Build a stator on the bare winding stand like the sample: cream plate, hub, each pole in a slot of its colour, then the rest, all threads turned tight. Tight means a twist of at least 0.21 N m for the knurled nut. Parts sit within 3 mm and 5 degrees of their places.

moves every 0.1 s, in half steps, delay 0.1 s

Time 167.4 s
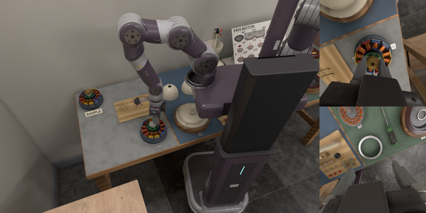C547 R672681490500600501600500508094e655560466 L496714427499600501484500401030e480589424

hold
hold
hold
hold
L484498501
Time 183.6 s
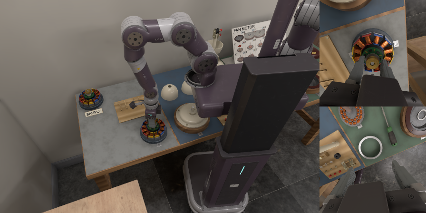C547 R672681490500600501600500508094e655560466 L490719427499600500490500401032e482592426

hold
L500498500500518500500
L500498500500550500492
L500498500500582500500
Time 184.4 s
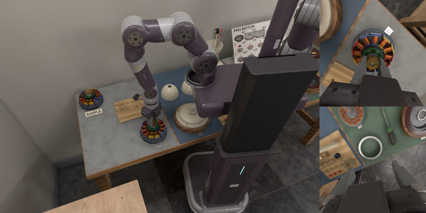C547 R672681490500600501600500508094e655560466 L490719427499600500425500434030e482592426

L500500500498620501500
L500500500501620502500
L500500500501618502500
L500500500500618500500
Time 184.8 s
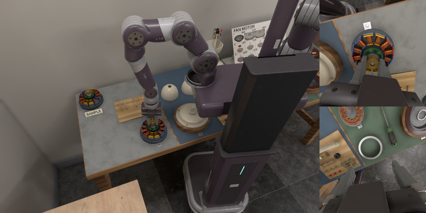C547 R672681490500600501600500508094e655560466 L490719427499600500401499515030e483592426

L500500500500620500500
L500500500500620500500
L500500500500620500500
L500500500500620500500
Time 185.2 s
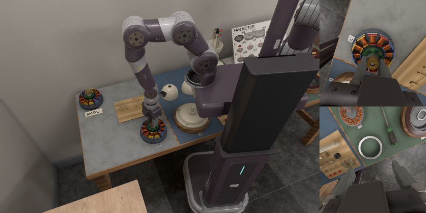C547 R672681490500600501600500508094e655560466 L490719427499600500447500585030e483593426

L500500500500620500500
L500500500501618502500
L500500500501618502500
L500500500500620500500
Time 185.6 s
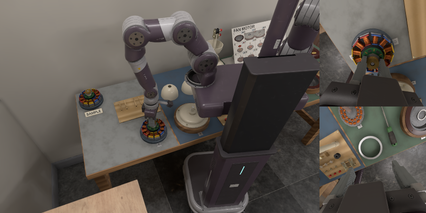C547 R672681490500600501600500508094e655560466 L490719427499600500531500595030e483593426

L500500500498620501500
L500500500500620500500e494502500
L500500500500620500500
L500500500500620500500
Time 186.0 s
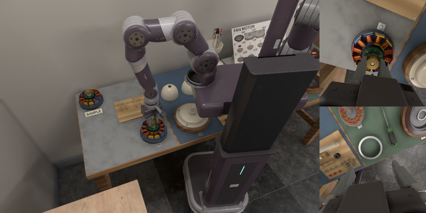C547 R672681490500600501600500508094e655560466 L490719427499600500593500538030e483593426

L500500500500620500500
L500500500501618502500
L500500500501618502500
L500500500501610502500
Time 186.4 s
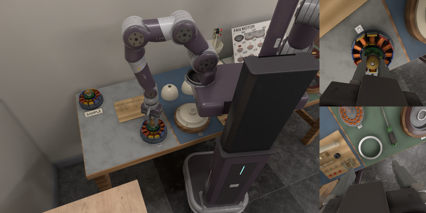C547 R672681490500600501600500508094e656560467 L490719427500600500589500453030e483593426

L500500500501594502500
L500500500501564502511
L500500500500530500500
hold
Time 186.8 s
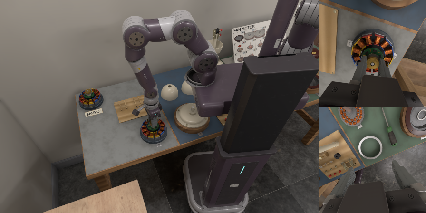C547 R672681490500600501600500508094e656560467 L490719427499600500541500409039e483593426

hold
L503498501501482502500
L503498501500450500500
L502498499500418500500
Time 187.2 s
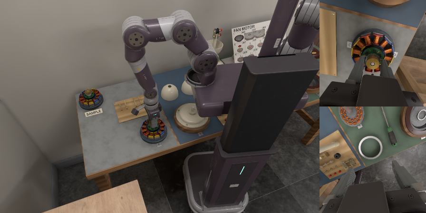C547 R672681490500600501600500508094e656560467 L490719427499600500541500409041e483593426

L500498500500396500500
L500498500500384500500
L500500500500380500500
L503500501500380500500
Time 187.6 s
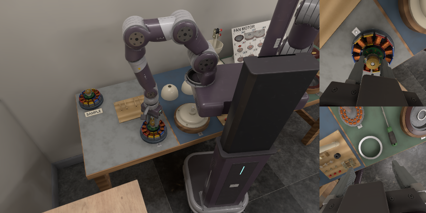C547 R672681490500600501600500508094e656560467 L490719427499600500590501457041e483593426

L503498501500380500500
L502498499500380500500
L502498499502382499500
L500500500502382499500
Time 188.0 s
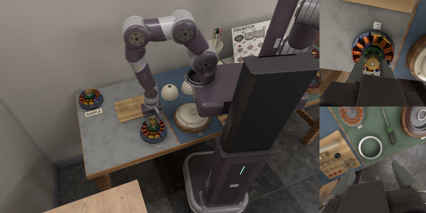C547 R672681490500600501600500508094e656560467 L490719427499600500591501542041e483593426

L500500500500380500500
L501498502500380500500
L501498502500382500500
L502498499500382500500
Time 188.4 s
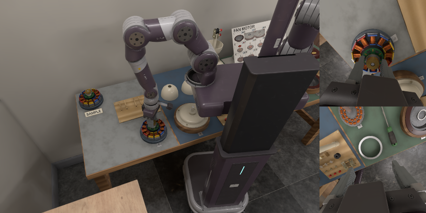C547 R672681490500600501600500508094e656560467 L490719427499600500526500597041e483593426

L502500499500382500500
L502500499502380499500
L500498500502380499500
L500498500500382500500
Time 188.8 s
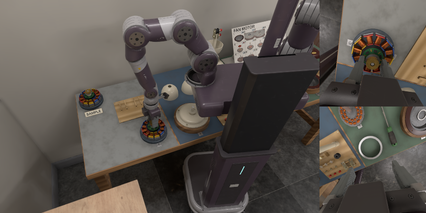C547 R672681490500600501600500508094e656560467 L490719427499600500443500582041e483593426

L501498502500382500500
L501500502500380500500
L500498500500380500500
L502498499500382500500
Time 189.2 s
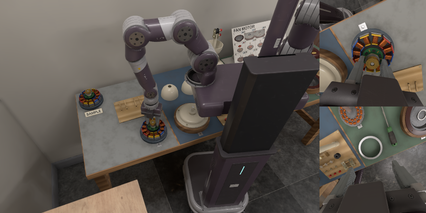C547 R672681490500600501600500508094e656560467 L490719427499600500400499510041e483593426

L502498499500380500500
L502500499500380500500
L500500500500382500500
L501498502500392500500
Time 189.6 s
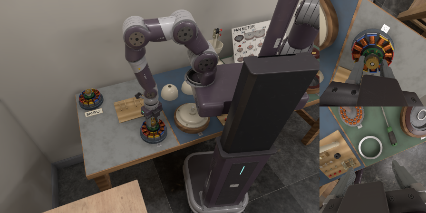C547 R672681490500600501600500508094e656560467 L490719427499600500429500430041e483593426

L501498502500408500500
L500498500500436500500
L502500499500470500500
hold
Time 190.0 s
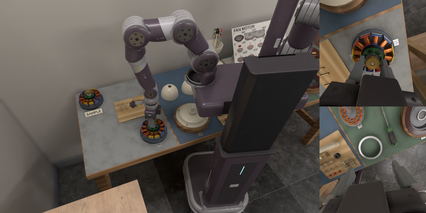C547 R672681490500600501600500508094e656560467 L490719427499600500486500401041e483593426

hold
L500498500500500500500
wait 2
L501498502500500500484
hold
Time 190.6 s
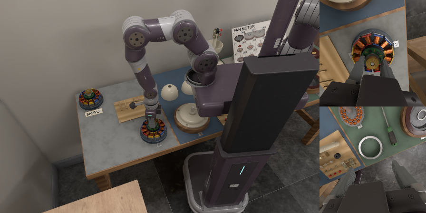C547 R672681490500600501600500508094e656560467 L490719427499600500490500400039e483593426

hold
hold
L500498500500518500492
L500498500500550500500
L500498500501582502500
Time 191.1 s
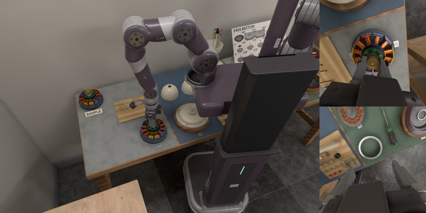C547 R672681490500600501600500508094e656560467 L490719427500600500486500401030e483593426

L500498500501604502500
L500500500501616502500
L500500500499618503500
L500500500499620503500
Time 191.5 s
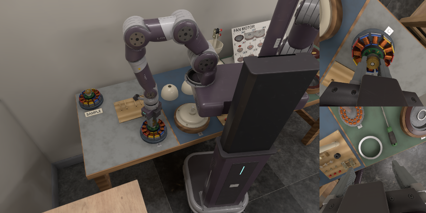C547 R672681490500600501600500508094e656560467 L490719427499600500425500434030e484593426

L500500500500620500500
L500500500500620500500
L500500500500618500500
L500500500500618500500
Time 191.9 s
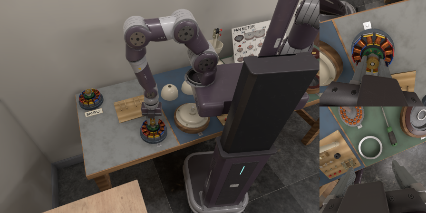C547 R672681490500600501600500508094e656560467 L490719427499600500401499515030e484593426

L500500500500620500500
L500500500501620502500
L500500500501620502500
L500500500500620500500
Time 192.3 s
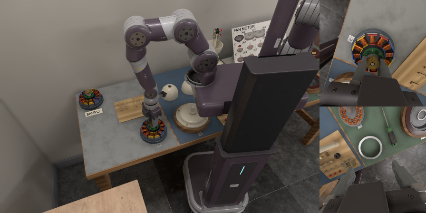C547 R672681490500600501600500508094e656560467 L490719427499600500447500585030e484593426

L500500500500620500500
L500500500500620500500
L500500500500618500500
L500500500500618500500
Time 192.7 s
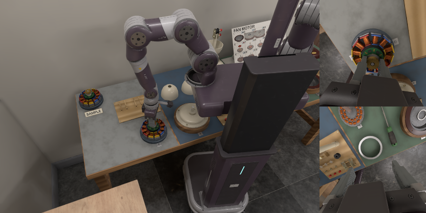C547 R672681490500600501600500508094e656560467 L490719427499600500531500595030e485593426

L500500500500618500500
L500500500500620500500
L500500500500620500500
L500500500501620502500
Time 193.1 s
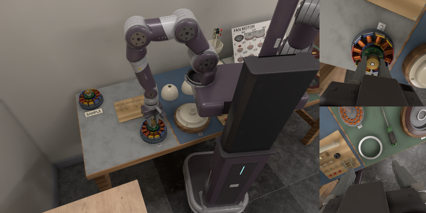C547 R672681490500600501600500508094e656560467 L490719427499600500593501538030e485593426

L500500500501620502500
L500500500500620500500
L500500500501620502500
L500500500501610502500
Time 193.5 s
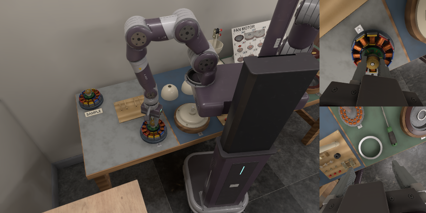C547 R672681490500600501600500508094e656560467 L490720427500600500588500453030e485593426

L500500500501592502500
L500500500501564502511
L500500500500530500500
hold
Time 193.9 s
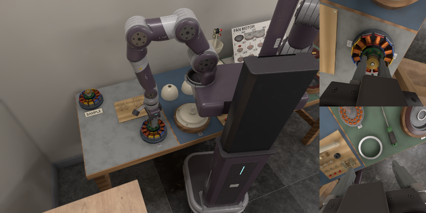C547 R672681490500600501600500508094e656560467 L490720427499600500540500409041e485593426

hold
L503498501501482502500
L503498501501450502500
L502498499500418500500
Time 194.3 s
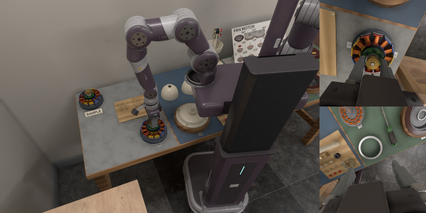C547 R672681490500600501600500508094e656560467 L490720427499600500541500409041e485593426

L500498500500394500500
L500500500500384500500
L501500502502382499500
L503498501502380499500
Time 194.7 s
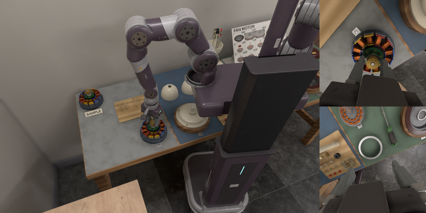C547 R672681490500600501600500508094e656560467 L490720427499600500590501457041e485593427

L502498499500380500500
L500498500499380498500
L500500500500382500500
L500500500500382500500
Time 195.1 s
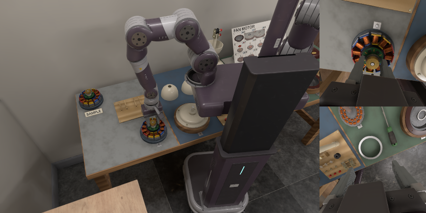C547 R672681490500600501600500508094e656560467 L490720427499600500591501542041e485593426

L502498499500380500500
L500498500500380500500
L503498501502380499500
L503500501502382499500
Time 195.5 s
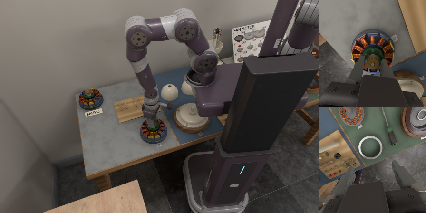C547 R672681490500600501600500508094e656560467 L490720427499600500526501597041e485593427

L500498500500382500500
L500498500500380500500
L500498500500380500500
L502500499500382500500
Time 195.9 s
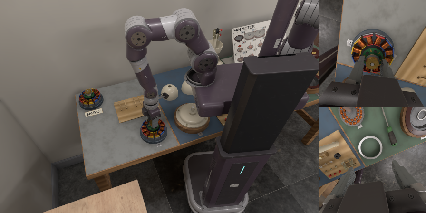C547 R672681490500600501600500508094e656560467 L490719427499600500443500582041e485593426

L502500499500382500500
L503498501500380500500
L501498502500380500500
L500498500500380500500
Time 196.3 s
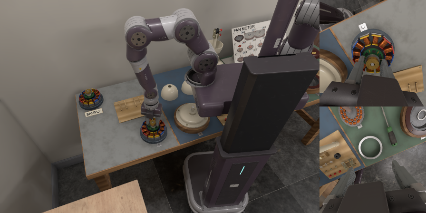C547 R672681490500600501600500508094e656560467 L490720427499600500400499510041e485593427

L500500500501382502500
L500498500501382502500
L502498499500380500500
L502498499500390500500
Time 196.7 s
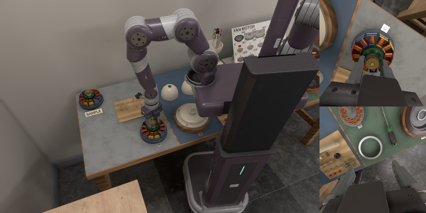C547 R672681490500600501600500508094e656560467 L490720427499600500428499430041e485593426

L501500502500408500500
L501500502500436500500
L500498500500470500500
hold
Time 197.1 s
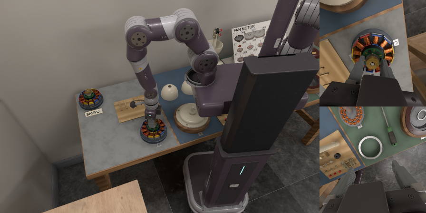C547 R672681490500600501600500508094e656560467 L490720427499600500487500401041e485593427

hold
hold
L503500501500500500460
hold
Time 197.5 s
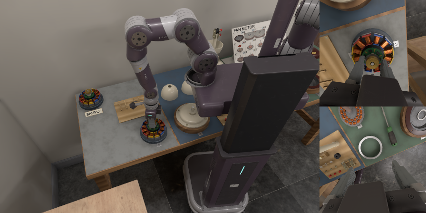C547 R672681490500600501600500508094e656560467 L490719427499600500490500400040e485593426

hold
hold
L500500500500518500500
L500500500500548500500
L500500500500578500500
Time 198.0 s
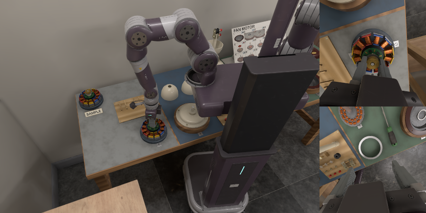C547 R672681490500600501600500508094e656560467 L490719427499600500486500401030e485593426

L500500500500600500500
L500500500500612500500
L500500500500614500500
L500500500500614500500
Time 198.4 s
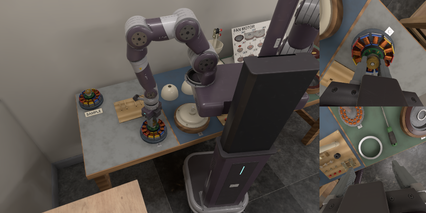C547 R672681490500600501600500508094e656560467 L490720427499600500427499432030e485593426

L500500500500616500500
L500500500500616500500
L500500500500616500500
L500500500500614500500
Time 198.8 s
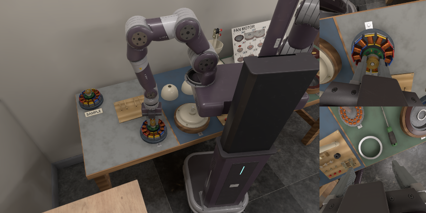C547 R672681490500600501600500508094e656560467 L490720427499600500400499509030e486593426

L500500500500614500500
L500500500500616500500
L500500500500616500500
L500500500501618502500
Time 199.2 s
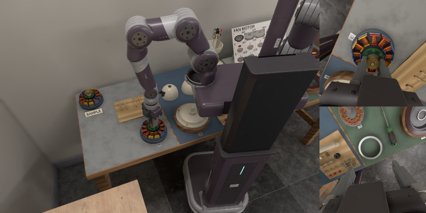C547 R672681490500600501600500508094e656560467 L490720427499600500439500579030e486593427

L500500500501618502500
L500500500500618500500
L500500500500618500500
L500500500500618500500
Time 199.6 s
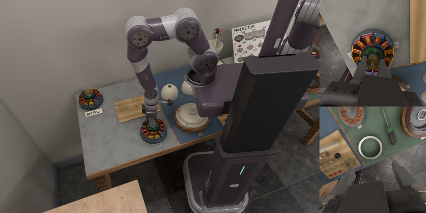C547 R672681490500600501600500508094e656560467 L490720427499600500518500598030e486593426

L500500500500620500500
L500500500500618500500
L500500500501618502500
L500500500501608502500
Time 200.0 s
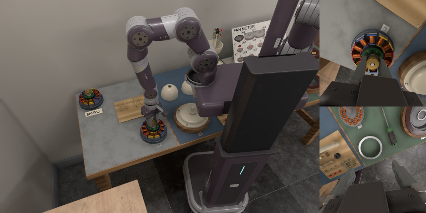C547 R672681490500600501600500508094e656560467 L490720427499600500585500552032e486593427

L500500500500590500500
L500498500498564501500
L500498500498532501500
hold
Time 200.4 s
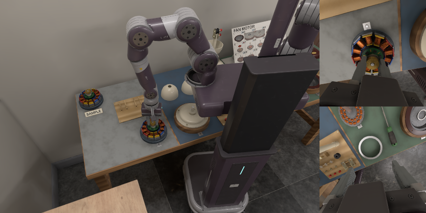C547 R672681490500600501600500508094e656560467 L490720427499600500600501491031e486593427

hold
hold
L500498500500500500515
hold
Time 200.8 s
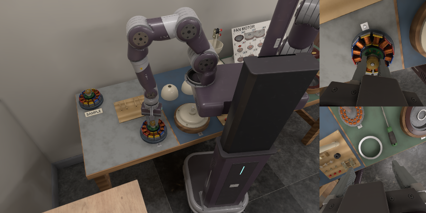C547 R672681490500600501600500508094e656560467 L490720427499600500599501487030e486593427

hold
hold
L502490499
L502470499
L502444499500486500500
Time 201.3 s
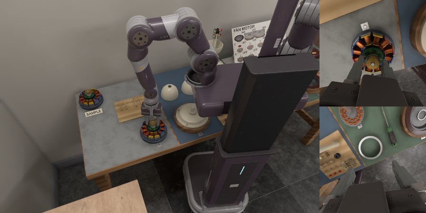C547 R672681490500600501600500508094e656560467 L490719427499600500599501487045e487592427

L503422497500464500500
L505410494500446500540
L506408492502438499540
L505420494502444499540
